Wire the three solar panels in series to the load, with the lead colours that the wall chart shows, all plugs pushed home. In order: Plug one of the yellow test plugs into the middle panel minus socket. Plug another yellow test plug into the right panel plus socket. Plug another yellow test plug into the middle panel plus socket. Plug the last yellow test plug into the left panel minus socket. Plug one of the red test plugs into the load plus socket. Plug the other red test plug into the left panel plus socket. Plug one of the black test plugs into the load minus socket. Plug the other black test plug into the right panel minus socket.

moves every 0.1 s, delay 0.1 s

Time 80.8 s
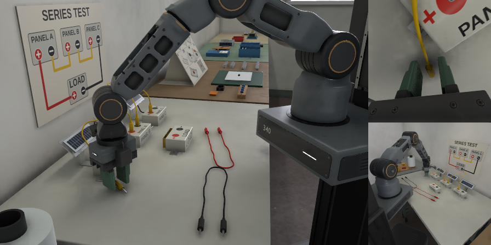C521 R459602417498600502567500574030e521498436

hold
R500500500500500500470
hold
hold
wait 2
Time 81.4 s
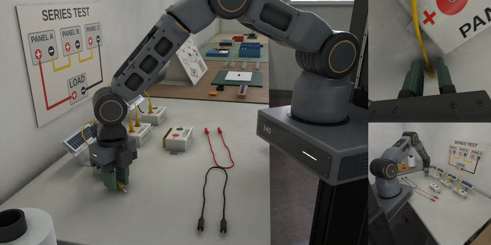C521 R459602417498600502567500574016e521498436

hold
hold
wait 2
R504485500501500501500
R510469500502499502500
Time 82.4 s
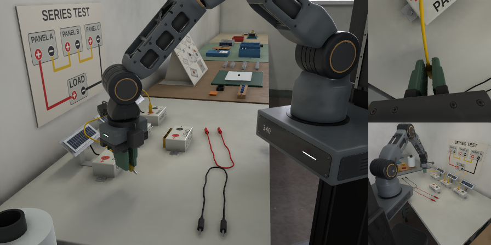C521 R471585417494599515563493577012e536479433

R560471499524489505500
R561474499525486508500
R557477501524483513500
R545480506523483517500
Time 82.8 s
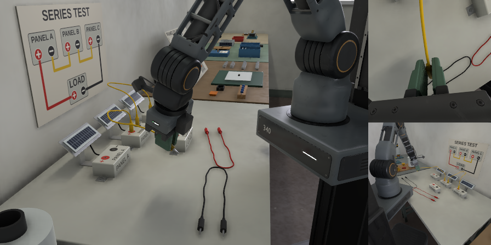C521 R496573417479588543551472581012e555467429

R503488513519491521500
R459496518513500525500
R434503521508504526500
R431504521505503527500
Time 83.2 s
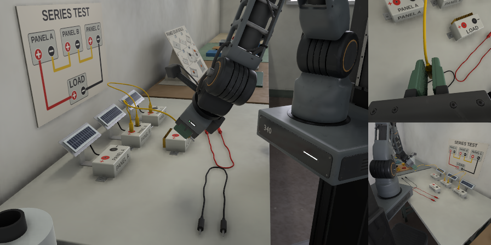C521 R492569422451564559554469579012e552470425

R432506521503502528500
R433509521502501527500
R437514523500501524500
R443517524499501520500
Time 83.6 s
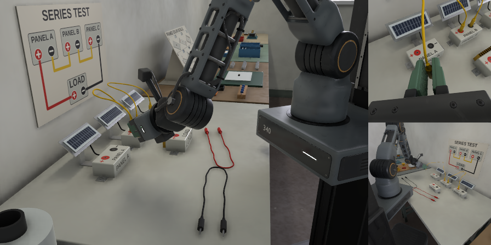C521 R465571431433540563565489576012e536484425

R460520523500502513500
R477521521500503506500
R490514513
hold
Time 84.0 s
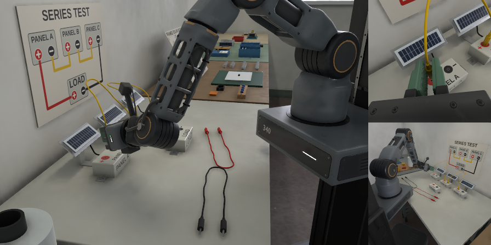C521 R450579439430530565568500573012e526495427

hold
hold
R502502512
R503505524
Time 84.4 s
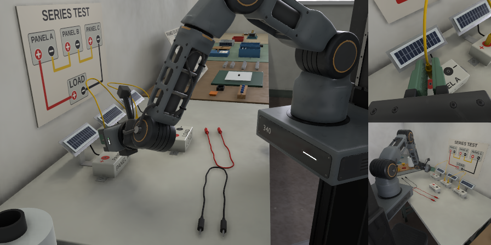C521 R449580440430530565568500573012e526495428

R504509527
R503511521
R502508512
R501503505
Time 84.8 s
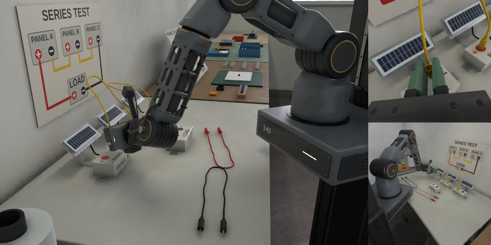C521 R451583450430530565568500573012e524495432

hold
R500500499
hold
hold
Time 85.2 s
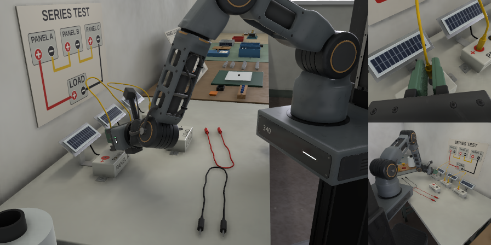C521 R451584450430530565568500573012e524495432

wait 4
R500501500
R500503500
R500505500
R500506500
R500506500
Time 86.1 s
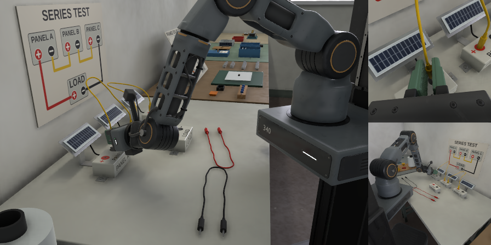C521 R451585450430530565568500573012e523497432

R500506500
R499507499
R499507500
R499507500
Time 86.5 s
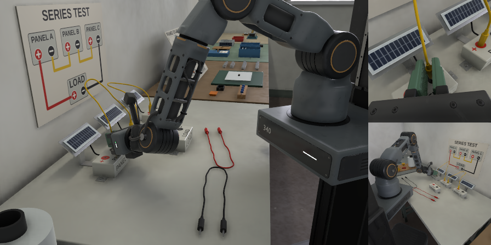C521 R451588450430530565568500573012e522499431

R499508500
R499509500
R499510500
R499510500
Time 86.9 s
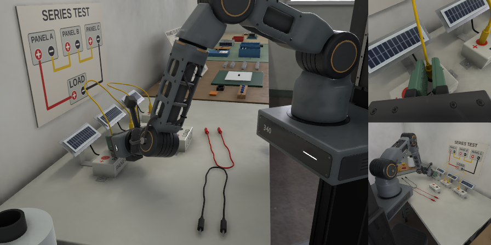C521 R451589450430529565568500573012e522500431

R499512500
R499501500500500499500
hold
hold
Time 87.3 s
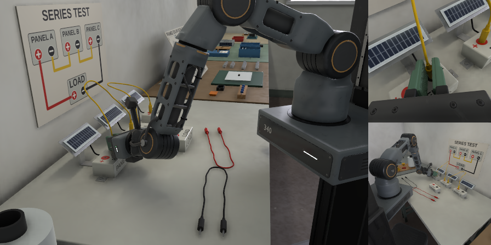C521 R451589450430528566569500573012e522500431

hold
hold
hold
R500500500500500500500
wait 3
R500500500500500500511
hold
hold
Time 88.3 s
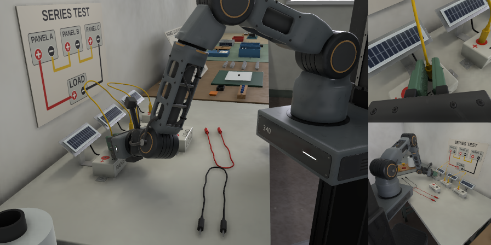C521 R451589450430528566569500573012e522500431

hold
hold
hold
R501500499
R508500492499499499500
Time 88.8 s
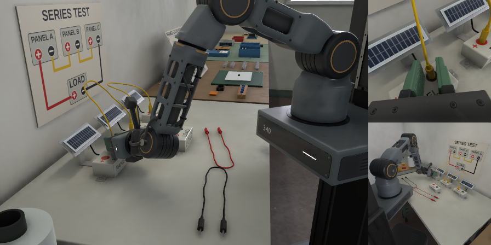C521 R451589450430528566569500573023e522500431

R515499484
R517493482
R514488486
R509475492
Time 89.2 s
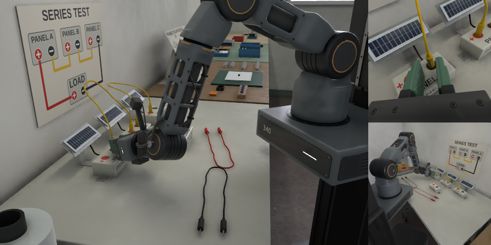C521 R457587444430529565568500573023e525496427

R506462496
R511455505498502502500
R519457515496503503507
R529471529496505501500
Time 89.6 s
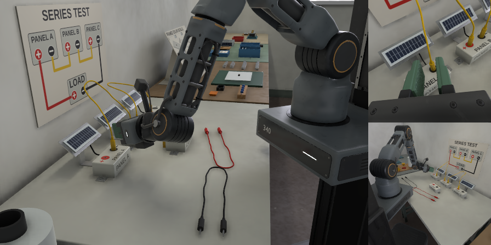C521 R461572444430530565569502572023e534482431

R539484540496508499500
R544497546495510498500
R545504547494512498500
R545509547494513498500
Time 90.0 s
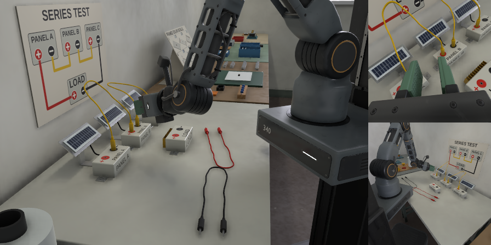C521 R477566461438535570577506564030e541472439

R545512546494515498500
R545516546495516498500
R545519545495517498500
R544524544495518497500
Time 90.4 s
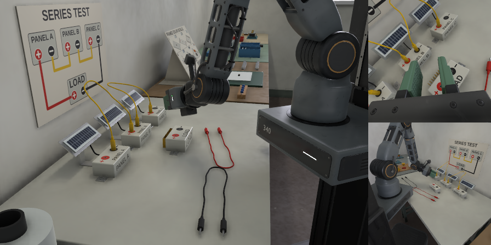C521 R495572480455543578588509546030e542470447

R543528542495519497500
R539533538496519496500
R536538534496518494500
R525537523497512494500
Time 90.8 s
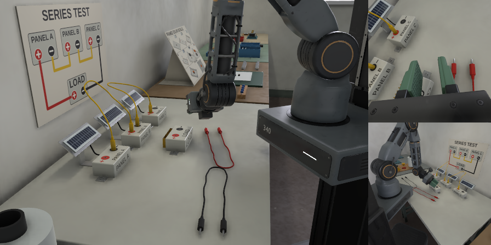C521 R512584497479550584598506521030e533477457

R514531512499506494500
R505518504
R501507501500501499500
hold
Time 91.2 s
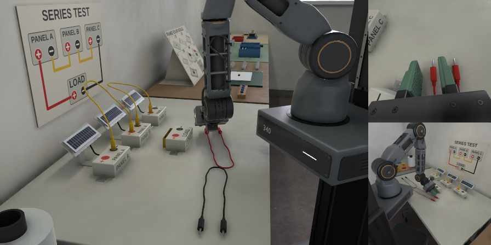C521 R517595502489552585599500513030e527485460

hold
R501507498500504499500
R502514497500507499500
R501516497500505500500
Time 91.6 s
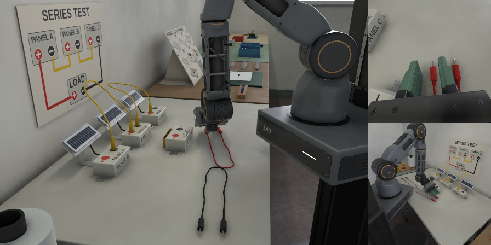C521 R518597502493552585600500508030e525487459

R501513499
R501507500
hold
R500501500
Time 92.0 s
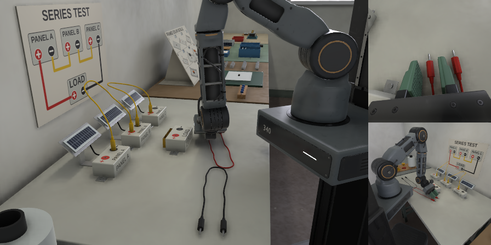C521 R518601501495552585600500506030e522491459

R500501500500500500470
hold
hold
hold
hold
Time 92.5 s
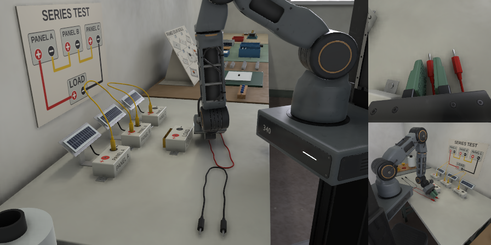C521 R518601501495552585600501506012e522491459

hold
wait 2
R500488499498505497500
R500476497497512495500
R499470494490521493500
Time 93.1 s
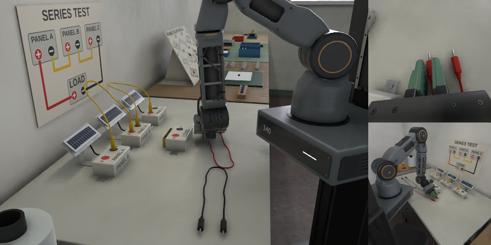C521 R518597501500553585600498501012e526486458

R498472491481527492500
R494476487472528494500
R491482484467525499500
R488486483464521504500
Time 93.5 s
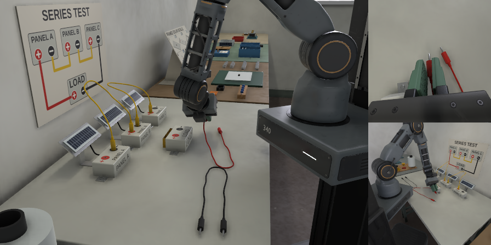C521 R517587496532573560594484469012e537473463

R486488482462518509500
R484489481463514514500
R481490480464511518500
R477492479465509522500
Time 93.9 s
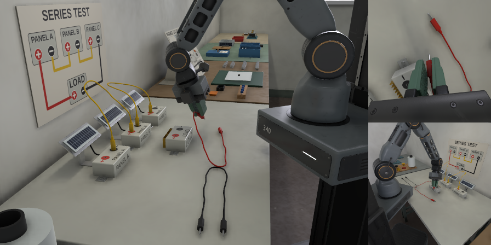C521 R511582489528596507588477459012e547468471

R473494478467508526500
R470498476472507529500
R469502477478507529500
R476510483485506521500
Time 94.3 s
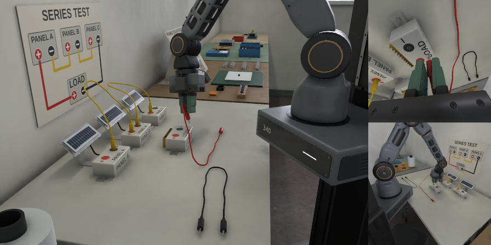C521 R499580479492593464590491457012e549467476

R485516490491504512500
R494513495496502505500
R499505498499501502500
R501501499
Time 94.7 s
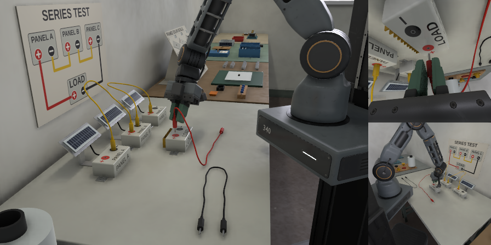C521 R494585475476586454588500453012e546470478

hold
hold
hold
hold
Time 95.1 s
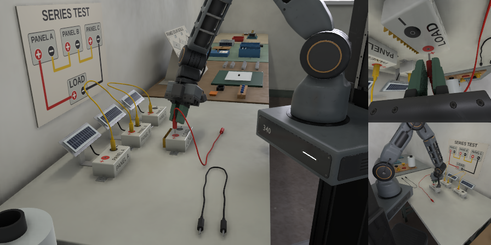C521 R494585475476586455588500453012e546471478

R500501500
R501504501
R501505502
R501506501
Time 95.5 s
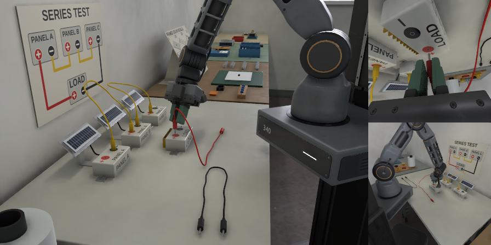C521 R494586475476586454588500453012e545471479

R500506500
R500506500
R500506500
R500506500
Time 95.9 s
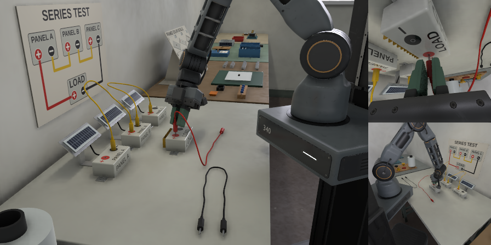C521 R494588475476586454588500453012e544473480

R500507500
R500507500
R500507500
R500509500
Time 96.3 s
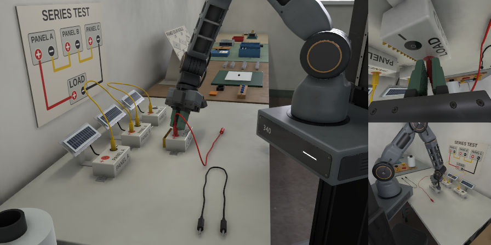C521 R494590476475585454588500453012e542474480

R500510500
R500509499
R500500500501500499500
hold
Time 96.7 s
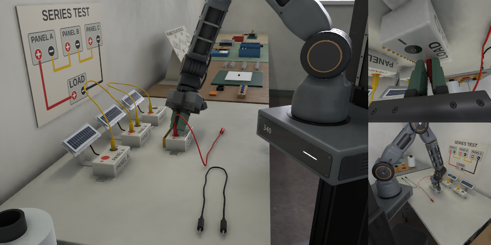C521 R494591476475585453588500453012e542474481

hold
hold
hold
hold
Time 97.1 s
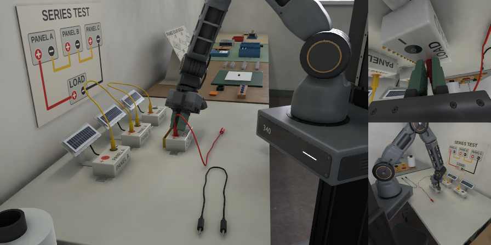C521 R494591476476585454588500453012e542474481

R500500499500500500511
hold
hold
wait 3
R502496505500501499507
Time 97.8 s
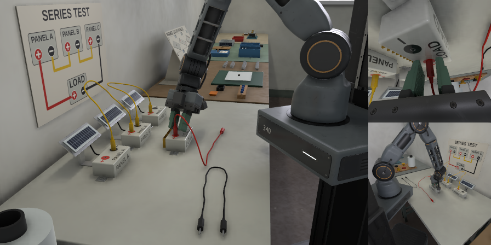C521 R494591475476585454588500453023e542474480

R508487513501504499500
R516482520504504493500
R526485522507502481500
R530492521512500471500
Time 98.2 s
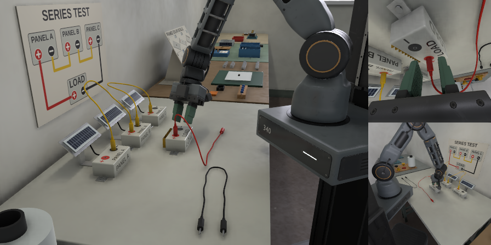C521 R500585482484590459586492449030e548470480

R532499520518499467500
R530504517524497468500
R528506515529495471500
R525506515533493475500
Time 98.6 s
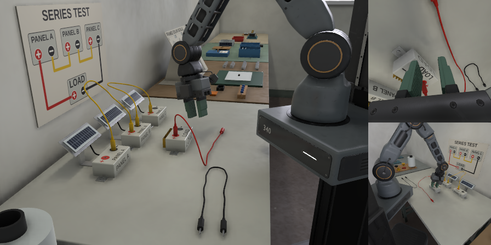C521 R513586490526596490579473446030e545470475

R523506514535492479500
R522506514537489484500
R520506514538486488500
R520507513537482493500
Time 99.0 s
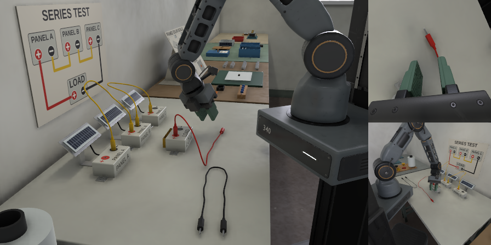C521 R522588496545580541582482445030e538474467

R520510513534479497500
R518512511528479500500
R514514507518484500500
R510513504509490500500
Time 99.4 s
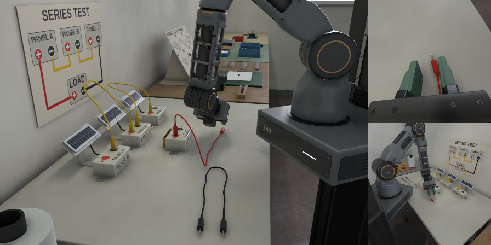C521 R529593500530555578594499465030e528483461

R506508502504495500500
hold
hold
hold
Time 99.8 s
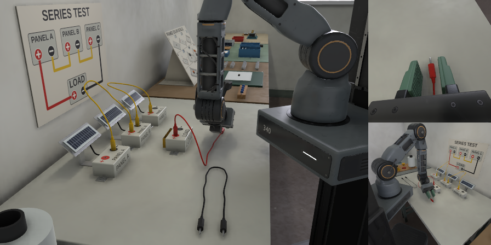C521 R531595501526552581595501469030e526485460

R501507502500501499500
R501513503500502499500
R501515502500502500500
R500512501
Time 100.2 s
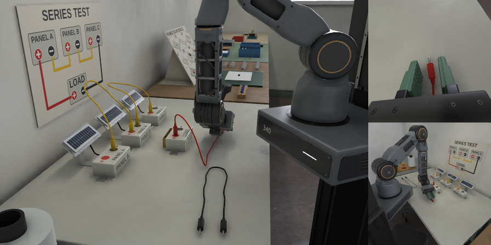C521 R531599502528552581594500467030e523489461

R501507500
R500503500
hold
R500501500499500500470
hold
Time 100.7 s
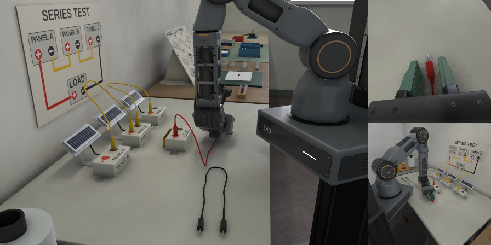C521 R531601502528552581594501467030e522491461

hold
hold
hold
hold
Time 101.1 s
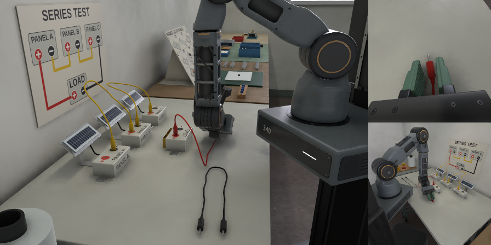C521 R531601502528552580594501467014e523491461

hold
hold
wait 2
R495490488500494501500
R489479475500489503500
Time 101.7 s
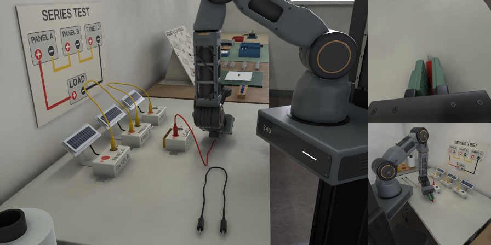C521 R531601501528553580594501467012e523489460

R480473458500486509500
R473474447500487516500
R468477443499495526500
R467479445496505534500
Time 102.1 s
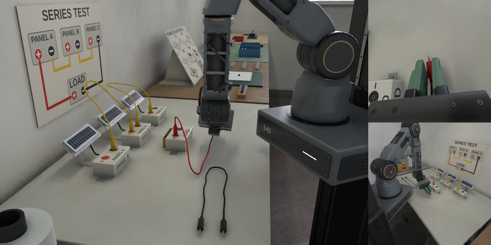C521 R522590483503555583597517485012e534478442

R466482451492512538500
R466484455490516538500
R467486461488519536500
R467487465487521534500
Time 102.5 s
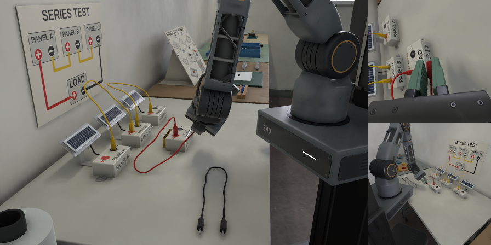C521 R509583462487562578572560464012e542472435

R467488469486523532500
R467489470486524531500
R466489473485525530500
R464489475485526530500
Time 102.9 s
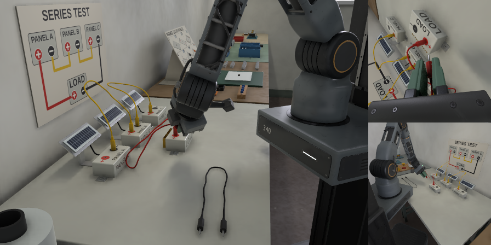C521 R495578449481570569523572434012e544471434

R463490478484527528500
R462491479484527527500
R459491482484528526500
R457492485484529525500
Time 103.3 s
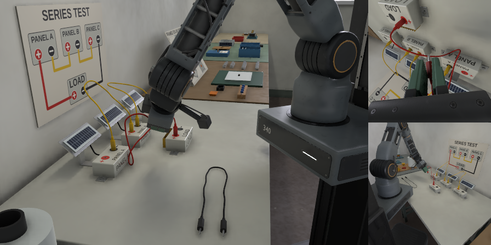C521 R480573439478577560468552421012e542474434

R454495489483530525500
R452499492484530524500
R451511497485530521500
R453524502486529518500
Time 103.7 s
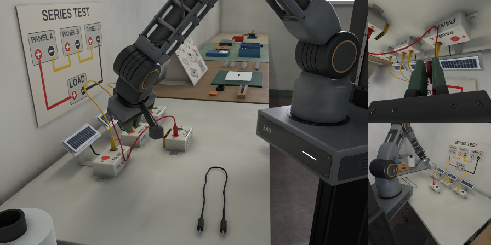C521 R460572435475582551423515438012e533481434

R470533504491521510500
R488533503496511503500
R498522501
R500509501
